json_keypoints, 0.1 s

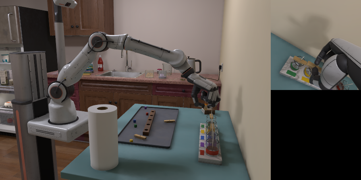R 831 184 138, 7 0 -100, 100 3 7, 2, tips 24 49 155, 26 81 157, 9 63 89, -15 60 80, -31 59 73. Base. Camera 938 -971 486, -39 89 -22, 92 40 0
{"arm": {"points": [822.8, 184.8, 257.5, 820.7, 184.0, 137.1, 842.3, 184.6, 138.6], "thumb": [24.4, 48.9, 154.8], "index": [25.7, 80.5, 156.8], "middle": [9.3, 63.4, 89.3], "ring": [-14.5, 60.0, 79.8], "little": [-30.9, 59.2, 72.7]}, "base": [0.0, 0.0, 0.000]}

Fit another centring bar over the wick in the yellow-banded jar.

{"arm": {"points": [850.7, 162.7, 262.2, 851.6, 162.2, 141.8, 871.5, 163.6, 143.6], "thumb": [25.2, 52.9, 152.9], "index": [26.7, 76.3, 155.0], "middle": [9.3, 62.8, 89.6], "ring": [-14.8, 59.8, 79.7], "little": [-30.2, 58.9, 73.2]}, "base": [-0.1, 0.1, 0.000]}
